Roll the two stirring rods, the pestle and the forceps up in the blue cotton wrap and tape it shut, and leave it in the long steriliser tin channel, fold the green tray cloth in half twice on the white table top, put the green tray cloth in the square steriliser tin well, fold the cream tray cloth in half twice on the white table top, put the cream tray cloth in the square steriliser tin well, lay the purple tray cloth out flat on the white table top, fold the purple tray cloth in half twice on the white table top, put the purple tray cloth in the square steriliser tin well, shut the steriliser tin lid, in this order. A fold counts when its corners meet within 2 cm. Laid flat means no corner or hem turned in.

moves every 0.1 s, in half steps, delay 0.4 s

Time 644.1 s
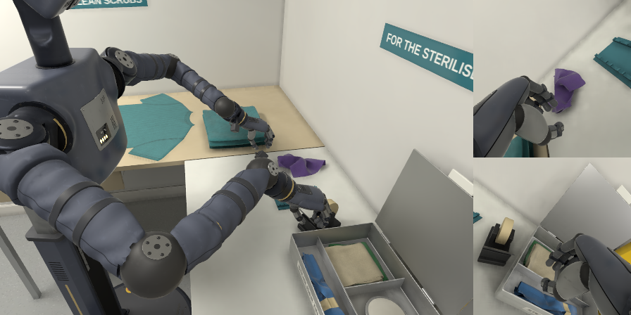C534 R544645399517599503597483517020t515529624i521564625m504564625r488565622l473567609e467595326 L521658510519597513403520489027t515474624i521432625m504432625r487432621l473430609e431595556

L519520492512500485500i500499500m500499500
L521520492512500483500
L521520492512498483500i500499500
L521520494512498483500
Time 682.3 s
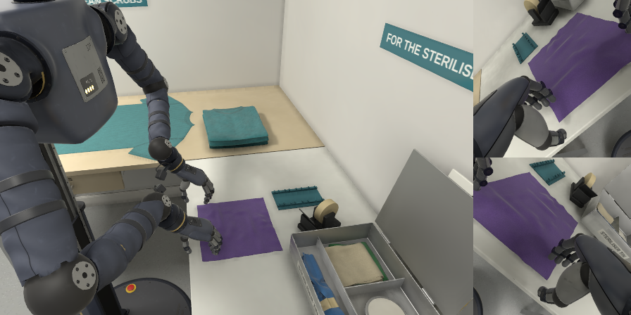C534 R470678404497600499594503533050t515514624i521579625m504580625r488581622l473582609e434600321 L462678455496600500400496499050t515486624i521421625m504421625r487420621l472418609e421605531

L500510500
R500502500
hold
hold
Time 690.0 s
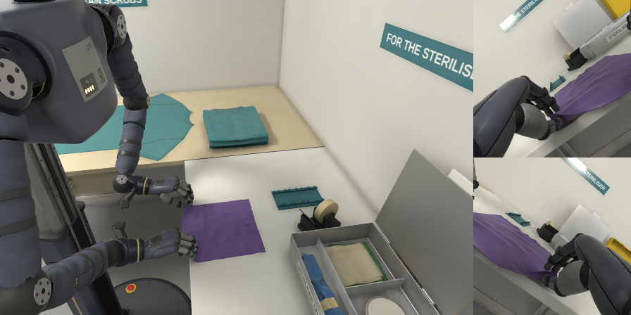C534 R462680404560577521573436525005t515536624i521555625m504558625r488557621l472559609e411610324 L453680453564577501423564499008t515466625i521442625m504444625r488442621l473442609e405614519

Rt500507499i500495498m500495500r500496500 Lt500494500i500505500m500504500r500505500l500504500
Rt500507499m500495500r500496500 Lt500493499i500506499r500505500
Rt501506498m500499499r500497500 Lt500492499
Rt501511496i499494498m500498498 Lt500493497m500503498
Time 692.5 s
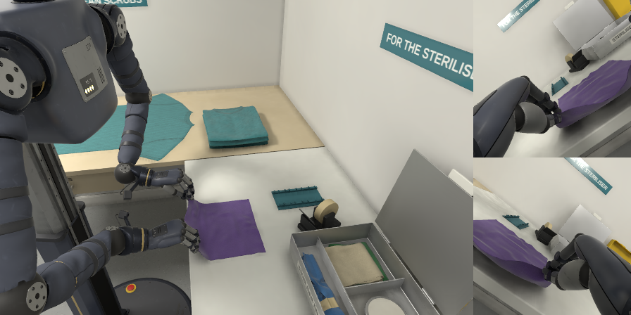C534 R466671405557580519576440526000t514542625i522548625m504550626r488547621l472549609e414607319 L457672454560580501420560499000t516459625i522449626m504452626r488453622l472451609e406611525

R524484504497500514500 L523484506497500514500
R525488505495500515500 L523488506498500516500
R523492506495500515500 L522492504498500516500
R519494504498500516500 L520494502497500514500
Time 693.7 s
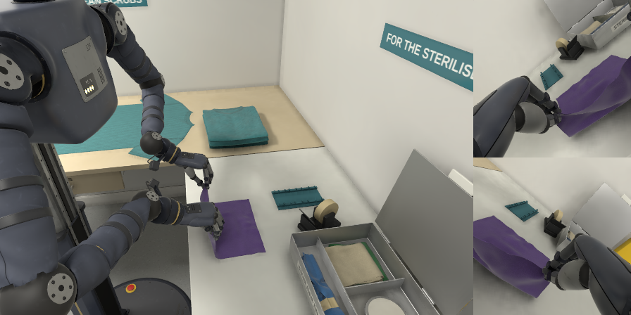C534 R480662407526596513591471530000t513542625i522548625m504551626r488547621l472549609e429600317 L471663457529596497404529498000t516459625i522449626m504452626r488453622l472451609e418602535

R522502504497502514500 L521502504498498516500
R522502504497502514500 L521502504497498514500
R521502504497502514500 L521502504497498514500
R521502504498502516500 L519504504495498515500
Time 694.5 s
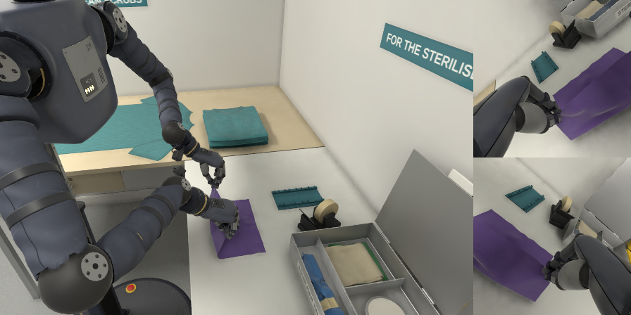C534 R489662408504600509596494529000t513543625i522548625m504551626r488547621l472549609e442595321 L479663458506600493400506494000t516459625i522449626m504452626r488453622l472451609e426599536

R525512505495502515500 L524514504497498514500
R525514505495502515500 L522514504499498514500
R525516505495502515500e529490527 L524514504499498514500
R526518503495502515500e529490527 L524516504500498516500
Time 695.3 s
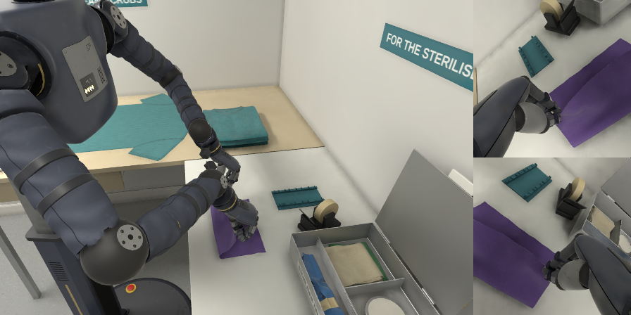C534 R498667410481598503595518526000t513543625i522548625m504551626r488547621l472549609e454591331 L488668460484598490402483492000t516459625i522448626m504452626r488453622l472451609e436597533

R517522504497502510500 L517520504499500512500
R512516503497500508500 L512514503499500510500
R508508501498500504500 L508508501
R502502500
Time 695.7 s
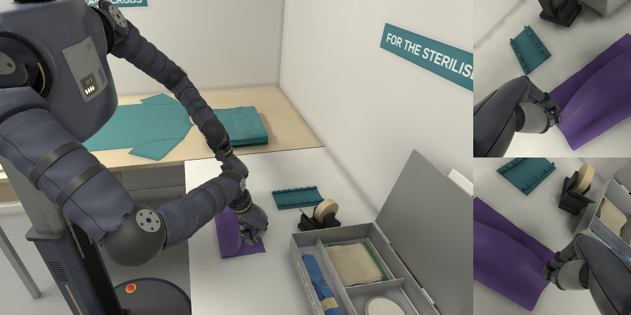C534 R503672411469595501593530524000t513543625i522548625m504551626r488547621l472549609e458591337 L492672460472595489405471491000t516459625i522448626m504452626r488453622l472451609e440598530

hold
hold
hold
R494492499500500498500 L496490500500500496500
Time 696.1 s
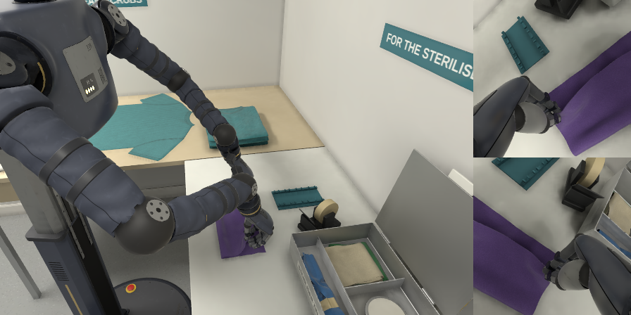C534 R506675412463593500590536523000t513543625i522548625m504551626r488547621l472549609e460591343 L495676461465593488407464491000t516459625i522448626m504452626r488453622l472451609e443598528

R490482497501500494500 L490480499499500492500
R486474497503498490500 L486476499501500490500
R482470498503498490500 L486474497503502490500
R481470496503498490500 L486472497501502490500
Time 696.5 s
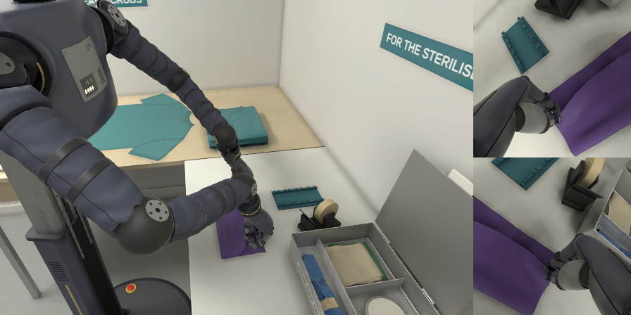C534 R506675411463593500591536523000t513543625i522548625m504551626r488547621l472549609e460591343 L495676461465593488407464491000t516459625i522448626m504452626r488453622l472451609e443598528

R483474496503498490500e491490473 L486474497501502488500e492490517
R484476498503500490500 L486476497501502488500
R484478498503500490500 L484478498501500490500
R481480496503498490500 L482480498501500490500
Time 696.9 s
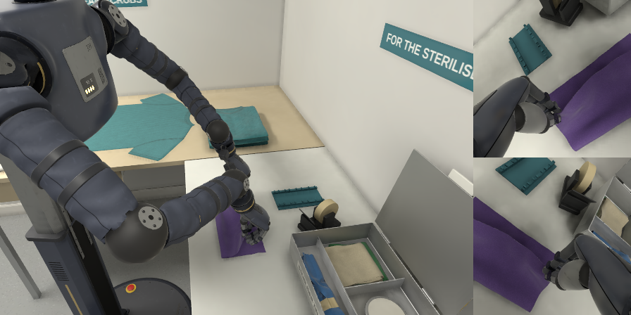C534 R503670411470595501593529524000t513543625i522548625m504551626r488547621l472549609e458591337 L493671461472595489405471491000t516459625i522448626m504452626r488453622l472451609e441597531

R479480496503498490500 L481480496501502488500
R481482496503500490500 L479482496501502490500
R482482498503500490500 L481484496501500490500
R481484496503498490500 L484484498501500488500
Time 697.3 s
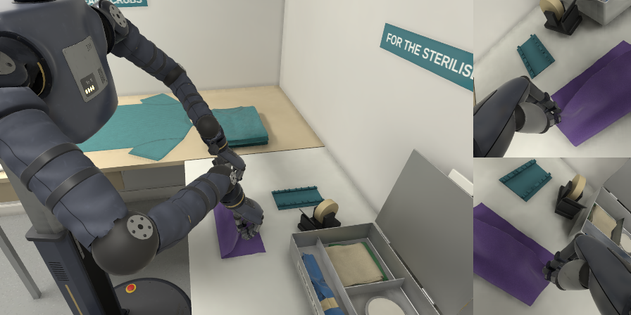C534 R500665410478597503595521525000t513543625i522548625m504551626r488547621l472549609e456589331 L490665460480597490403479492000t516459625i522448626m504452626r488453622l472451609e438595534

R482484498503498490500 L482484498501502488500
R484484498503500490500 L483484496501502490500
R488486497503500492500 L486488497501500492500
R494494497 L494492499
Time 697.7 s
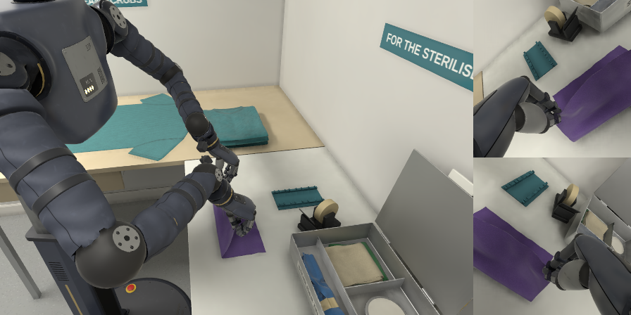C534 R496660410486599505596512526000t513543625i522548625m504551626r488547621l472549609e452590327 L486661460489599490401488493000t516459625i522448626m504452626r488453622l472451609e435595536

R498498500
hold
hold
hold
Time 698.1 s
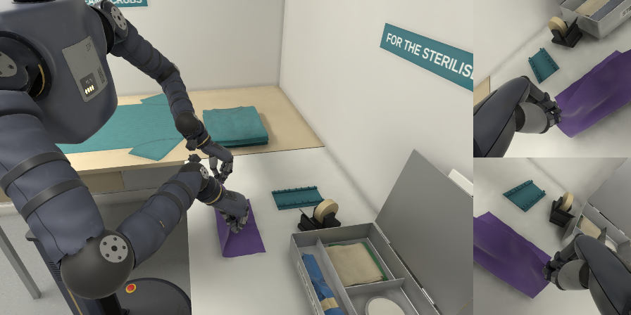C534 R493657409494600507596504527000t513543625i522548625m504551626r488547621l472549609e449590323 L483658459497600491400496493000t516459625i522449626m504452626r488453622l472451609e432596537

R506506501498498502500 L506506501500500504500
R514512503499498506500 L512512503501500508500
R521516504497500510500 L519516504499500510500
R522516504497502510500e522492518 L521516504499500510500
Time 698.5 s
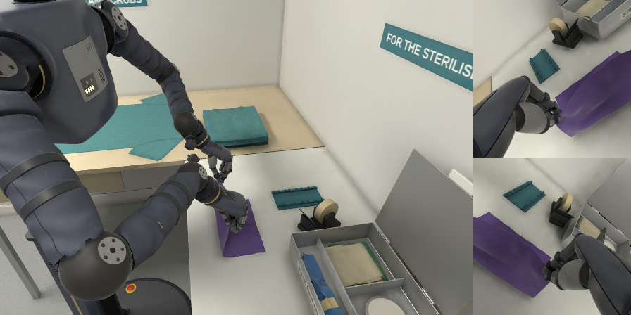C534 R493657409494600507596504527000t513542625i522548625m504551626r488547621l472549609e449590323 L483658459497600491400496493000t516459625i522449626m504452626r488453622l472451609e432596537

R522514504497502510500 L521516504499500510500
R521514504497500510500 L520514502499500510500
R519516504497500510500 L518514502499498510500
R520516502497502508500 L519514504499498510500
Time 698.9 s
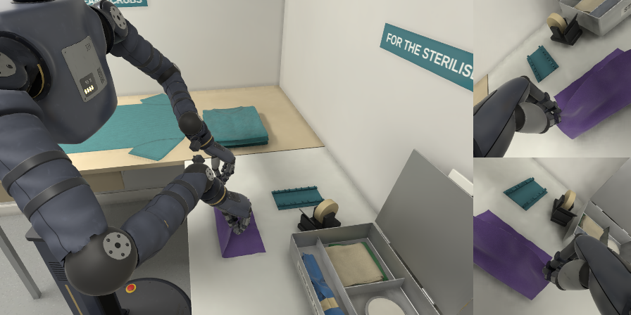C534 R495659409489599505596509528000t513543625i522548625m504551626r488547621l472549609e451590325 L485660459492599491401491493000t516459625i522449626m504452626r488453622l472451609e433596536

R521516504497502508500 L521514504499498510500
R521516504497502510500 L521516504499500510500
R521518504497502510500 L521518504499500510500e521496492
R521518504497502510500 L519518504499498510500
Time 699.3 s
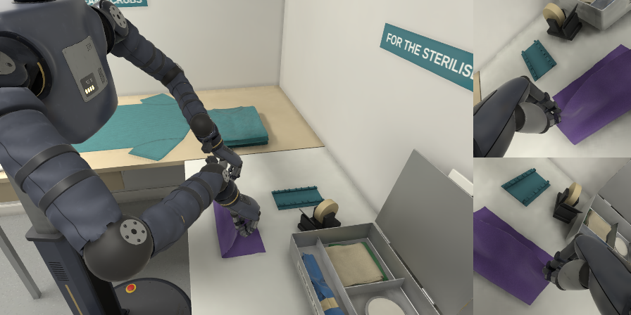C534 R499663410481598503595517527000t513543625i522548625m504551626r488547621l472549609e455589330 L489663460484598490402483493000t516459625i522449626m504452626r488453622l472451609e437596534

R519520504497500510500 L516520502499498510500
R516522502497500508500 L516522502499498510500
R516524502497502508500 L516520502499498510500
R517522504499502510500 L516520502499498510500
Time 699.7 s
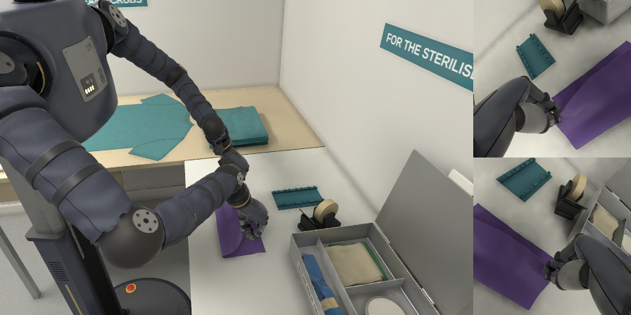C534 R504667411474596502594525525000t513543625i522548625m504551626r488547621l472549609e459589335 L493667461476597490403475492000t516459625i522448626m504452626r488453622l472451609e441595532

R516520502499502508500 L514520503499500508500
R512516501497502506500 L512516503499500508500
R506510501498500504500 L508508501
hold
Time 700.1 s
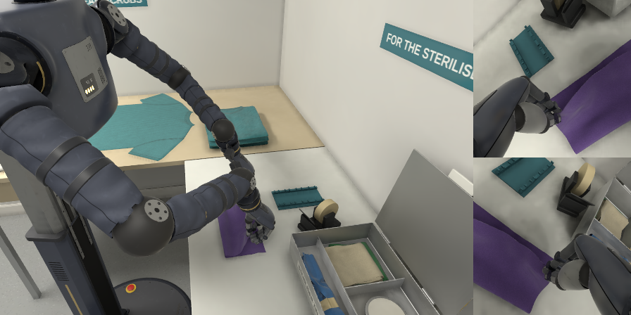C534 R507671412466594500592533523000t513543625i522548625m504551626r488547621l472549609e461590341 L497672461469594489406468491000t516459625i522448626m504452626r488453622l472451609e444596529

hold
hold
R502502500500500502500 L500504502500498502500
R504506502498502504500 L504508502498498504500
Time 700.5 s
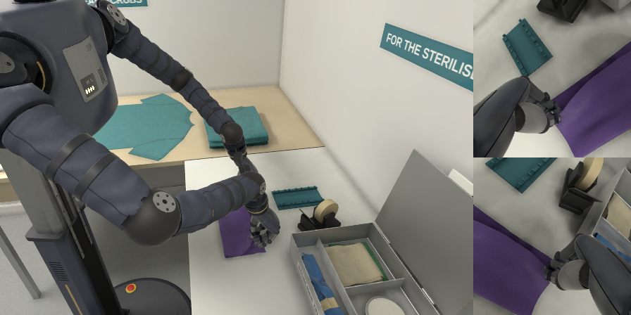C534 R510675412461592499590538522000t513543625i522548625m504551626r488547621l472549609e463590346 L500675462463592488408462491000t516459625i522448626m504452626r488453622l472451609e446597527

R506508501499502506500e508494517 L506508501499500506500
R506508499499502506500 L504508502501500506500
R506508499499502506500 L502508500501498506500
R504508502499500506500 L504508500499498506500
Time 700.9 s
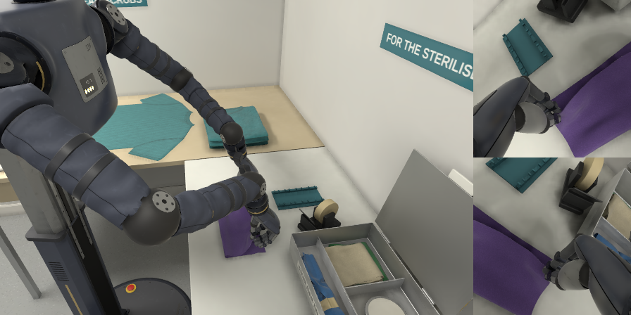C534 R510675412461592499590538522000t513543625i522548625m504551626r488547621l472549609e463590346 L499675462463592488408462490000t516459625i522448626m504452626r488453622l472451609e446597526

R504508500498500504500 L504508502499498506500
R504508502498502504500 L504510502501498506500
R504510500499502506500 L504510502499498506500
R504512502499502506500 L504508502499498506500
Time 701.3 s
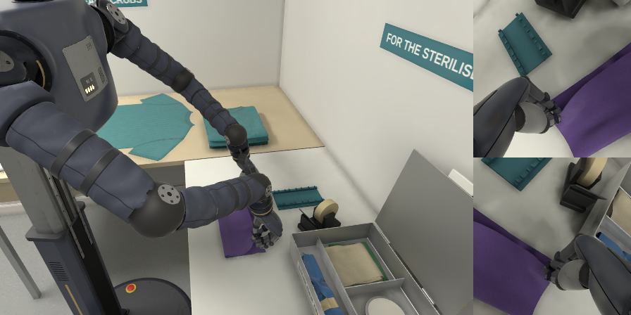C534 R511677412456590499588543521000t513543625i522548625m504551626r488547621l472549609e464590350 L500677462459590487410457490000t516459625i522448626m504452626r488453622l472451609e448597524

R504512502499502506500 L504508502501498506500
R504510500498502504500 L504508500500500504500
hold
hold
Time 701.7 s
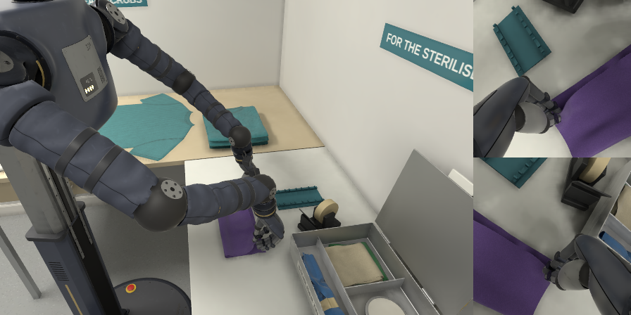C534 R512679412452588498586547519000t513543625i522548625m504551626r488547621l472549609e465590354 L501679462455588486412453489000t516459625i522448626m504452626r488453622l472451609e449598522

L498500500
hold
hold
hold
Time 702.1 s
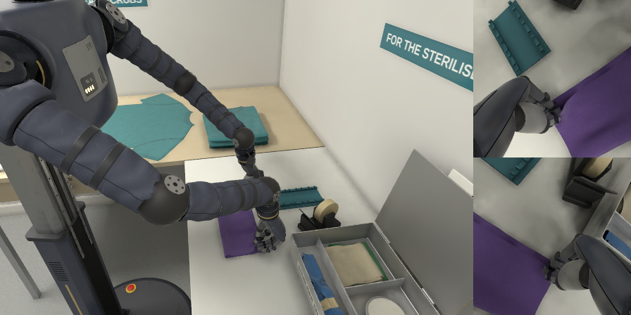C534 R513681412450586498585550518000t513543625i522548625m504551626r488547621l472549609e465591358 L502681462452586485414450489000t516459625i522448626m504452626r488453622l472451609e450598521

R500502500501498492500t502508497i499496498m500498498r499502500l500502500 L500502500501500492500t500491497i499506498m500502498r500498500l500498500
R502502500502496482500t502498499i500505501m500506499r499509501l499508501 L500504500504502481500t500501499i499497500m500494499r500492500l499493501
R500502500502496478500t502487500i501515501m500511499r500516501l499514501 L500502500506504477500t499511500i499488500m500484500r499482500l499482501
R500500500504496476500t502485500i500518502m500512500r499519501l500516500 L502500500506504477500t499515500i499485500m500485500r500485500l500482500
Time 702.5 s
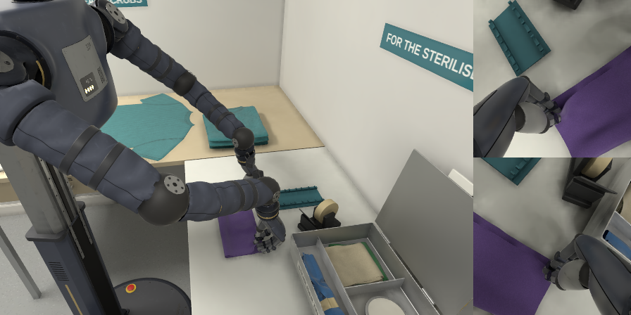C534 R513681412450586498585550518000t513543625i522548625m504551626r488547621l472549609e465591358 L502681462452587485414450488000t516459625i522448626m504452626r488453622l472451609e450598521

R500500502504496476500i500515500m500512500r501512500l501510499 L502500500506504477500t500514500i500486499m500486500r501491500
R502500502504498476500t500493500i499508499m500507500r500506499l501506499 L502500498505504475500i500493499r501493500l501494499
R502500502504498478500l500505500 L502500498505504475500t500502500m500497500r500495500
R500500500504496478500l500504500 L502500498506504477500i500501500
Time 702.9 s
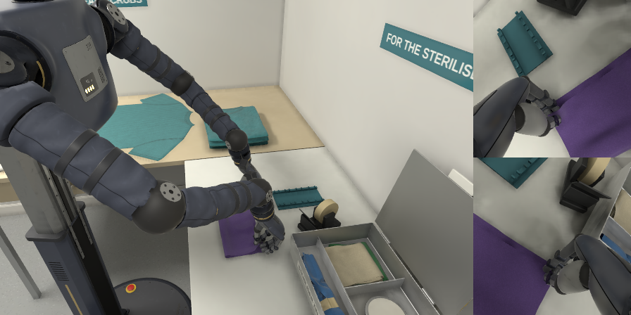C534 R513682412462592498590538521006t515536624i522555626m504558625r487559622l471559610e463592354 L502682463464592489408462489007t515464625i521442626m504442626r487442621l471440610e447599522

R500500502504496476500 L500500500506504477500i500501500e486506505
R502500502504496478500e486510483 L502498500504502478500
R500500502503498488500
L500500500500500496500
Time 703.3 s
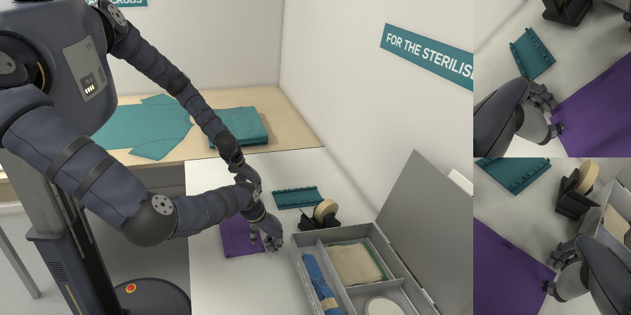C534 R515682413479598499595520524026t515527624i521567626m504567625r487568622l472569609e460593348 L504682462481598493402480491027t515474625i521432625m504433625r488433621l472430609e443600524

hold
hold
R502488498t500496500i500504500m500504500r500504500l500504500 L502488502t500504500i500496500m500496500r500497500l500497500
R502478496500498500500t500492500i500508500m500508500r500508500l500508500 L504478504502500500500t500508500i500492500m500492500r500492500l500492500
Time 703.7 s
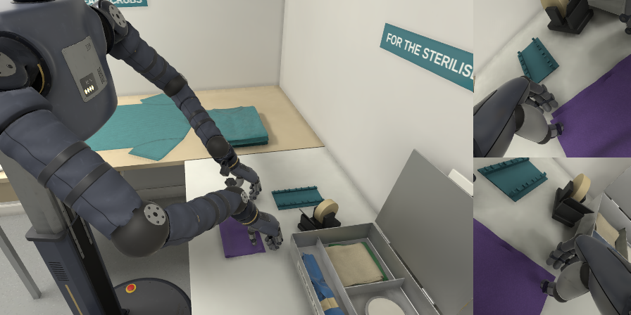C534 R515682413492600501596507526026t515526624i521567625m504567625r487568621l472570609e458595344 L504682463493600496401492492026t515474625i521433625m504433626r488432621l472430609e441602525

R500478496500492498500 L502480502
R496488496500486498500 L496488500
R493494495500484500500 L494492499502500498500
R491494495500484500500 L492494497502498498500
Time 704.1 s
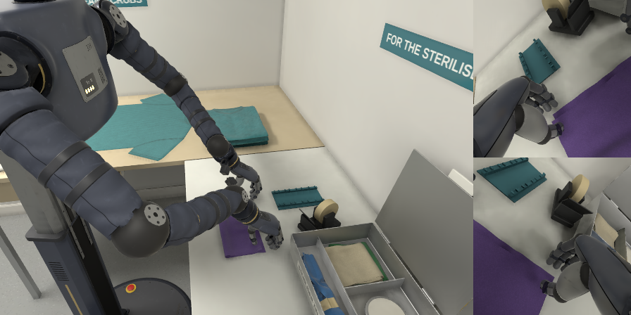C534 R515680413492600501596508526030t515525624i521569625m504569625r487570621l472572609e458595344 L505680463493600496401493492029t515475625i521431625m504431626r488430621l472429609e440601525

R492494497500484498500 L491496495
R492496497500482498500 L491496495500500498500
R492496497500482500500 L491496495502500498500
R491494495500484500500 L492496497502498498500
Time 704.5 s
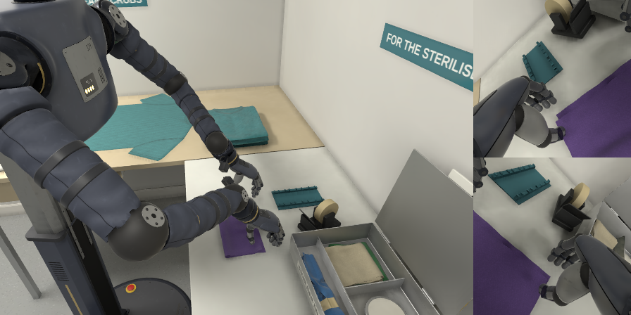C534 R515677412493600500593507536042t515519624i521575625m504575625r487576621l472578609e458593340 L504677463494600497401494491041t515481625i521425625m504425626r487424622l472422609e440601527

R493494495500484498500 L492496497
R493496495500482498500 L494496497502500498500
R492496497500482500500e511480491 L494494497
R492494497500484500500e511478491 L491496495502498498500
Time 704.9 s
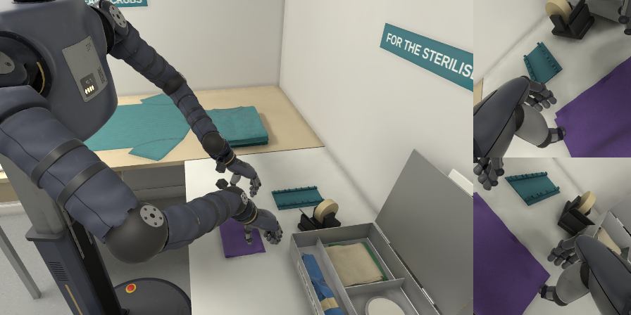C534 R513676411494600499588506548042t515518624i521575625m504575625r487576621l472578609e459590338 L502676462496600498401496491041t515481625i521425625m504425626r487424622l472422609e439601527

R491496495500484500500 L492496497
R491496495500484498500 L491496495
R492496497500482498500 L492496497502500498500
R492494497500482500500 L492496497
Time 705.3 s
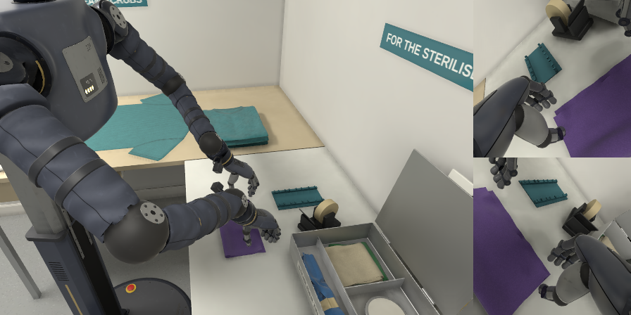C534 R511675410495600498581505559042t515518624i521575625m504575625r487576621l472578609e460587335 L501675461497600499401497490041t515481625i521425625m504425626r487424622l472422609e439602527

R492494497500484500500 L493494495
R492496497500484500500 L493496495500498498500
R492498497500482500500 L494498497
R494498497500482500500 L494500497
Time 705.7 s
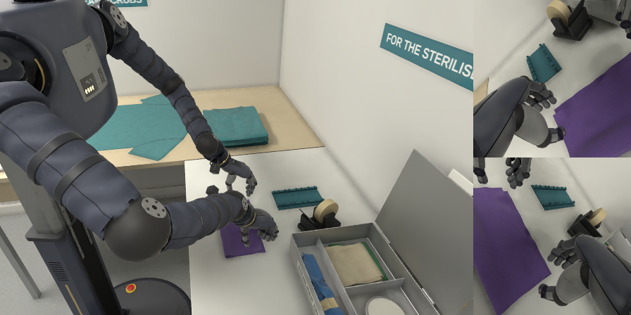C534 R509674409497600497572504569042t515518624i521575625m504575625r487576621l472578609e462583333 L499675460499600500401499489041t515481625i521425625m504425626r487424622l472422609e438602526

R494500499500484500500 L496500496502498500500
R496502500500484500500
R496502500500482500500 L498502496500498500500
R496502498500482500500 L496502496
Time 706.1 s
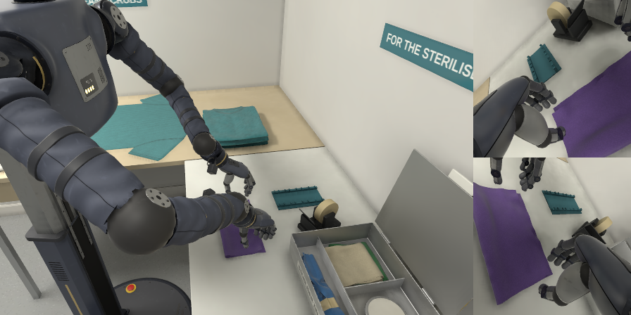C534 R508674408497600497563504578042t515518624i521575625m504575625r487576621l472578609e464579333 L498674460500600500401500488041t515481625i521425625m504425626r488424622l472422609e437603526

R494502499500484502500 L496502496
R494500499500484502500e527460529 L496502498500498498500
R496500498500484500500e523466528 L498502498
R496500498500486500500e516476522 L498502498500498500500
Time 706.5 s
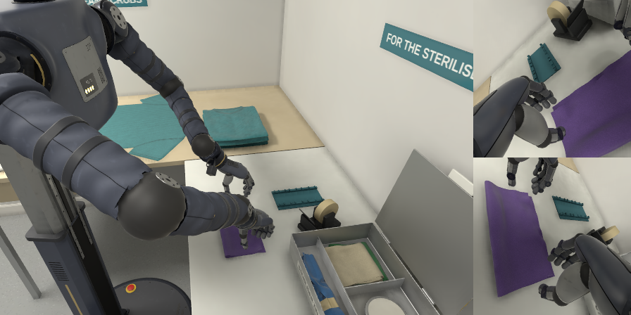C534 R507674408498600496552504585042t515518624i521575625m504575625r487576621l472578609e468574335 L497674459500600500401500487041t515481625i521425625m504425626r488424622l472422609e436604525

R498500500500488500500e505494510 L498502498
R498502502500486500500 L496502496
R494502499500484500500 L496502496500498500500
R495502494500484500500 L496500496
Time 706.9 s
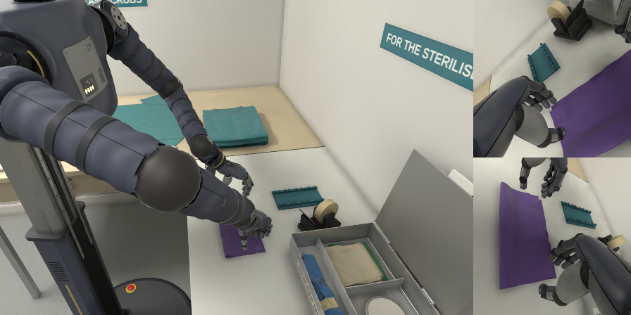C534 R506674408498600496541504591042t515518624i521575625m504575625r487576621l472578609e473566340 L496675458500600500401501486041t515481625i521425625m504425626r487424622l472422609e436604525

R496500496500482500500 L498500496
R496502498500482500500 L498502496500498500500
R496502500500484500500 L496504496
R496502498500484500500 L496502496500498498500
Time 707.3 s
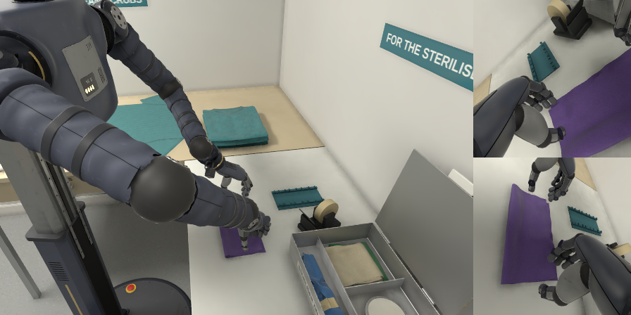C534 R505675408499600496531504595042t515518624i521575625m504575625r487576621l472578609e472569338 L496675458500600500401500484041t515481625i521425625m504425626r487424622l472422609e436605524

R496502498500482500500
R494502499502482500500 L496502496500498500500
R494500499502484500500
R496500498500484502500 L496502498500498500500
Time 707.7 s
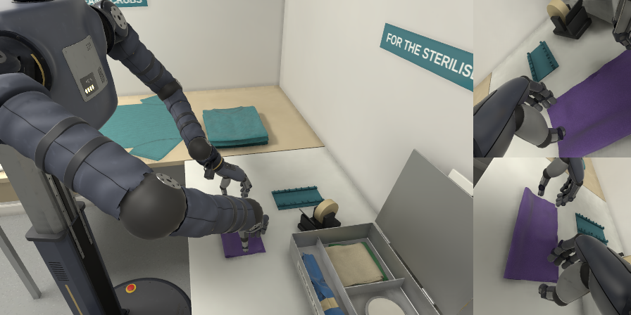C534 R504675408499600496518504598042t515518624i521575625m504575625r487576621l472578609e468575336 L495676457500600500401500483041t515481625i521425625m504425626r488424622l472422609e435605523

R496502500500482500500 L496502498
R496502500500482500500 L496502496500498500500
R496502498500484500500 L498502496
R496502498500484500500 L498502496
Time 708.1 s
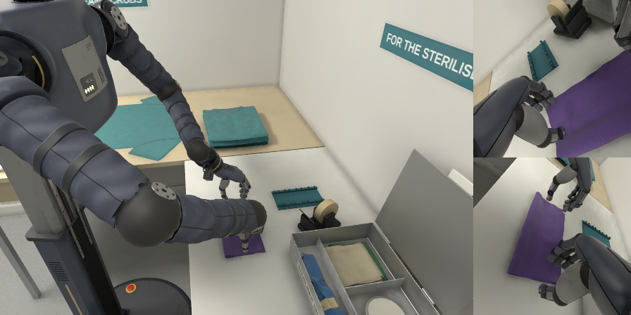C534 R503675407500600497505503600042t515518624i521575625m504575625r487576621l472578609e466578335 L494676456501600500402501482041t515481625i521425625m504425626r487424622l472422609e435606522

R496502498498484500500 L496502496500498498500
R496500500498486500500 Le504500498
R498500500500492500500 L498500498
hold
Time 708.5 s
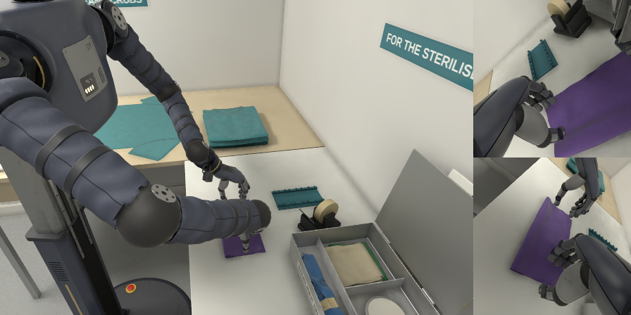C534 R502676407500600497491503600042t515518624i521575625m504575625r487576621l472578609e465581337 L493676456501600500402501481041t515481625i521425625m504425626r487424622l472422609e434607522

hold
hold
R500508500 L500508500
R498516500 L500516500
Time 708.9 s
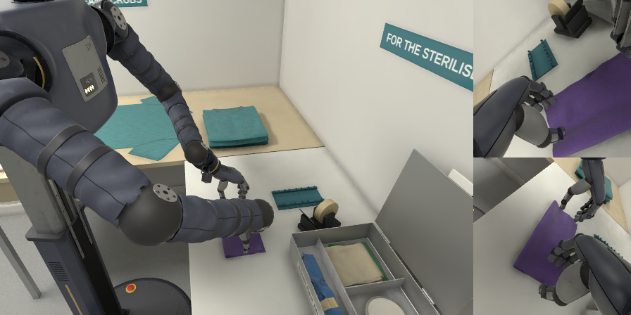C534 R502676407500600496483504598042t515518624i521575625m504575625r487576621l472578609e465581338 L493677455502600500402502480041t515481625i521425625m504425626r487424622l472422609e435607521

R498518500 L500518500
R500518498 L500518500
R500518500 L500518500
R498518500 L500518500
R498518500500498500500 L500518500
